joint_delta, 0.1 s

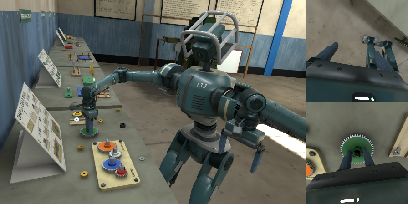R joints 78 61 -86 91 -96 84 33, 481 -354 31, -1 0 -100, -3 -100 0, 33. L joints 148 95 -122 132 -75 113 -139, 273 372 208, -1 0 -100, 0 -100 0, 110. Torso joints 397. Base. Camera 908 662 607, -61 -72 -34, -78 61 10

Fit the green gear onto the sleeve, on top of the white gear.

R524495512516511532407488 L500501500500499500499500 B500500500
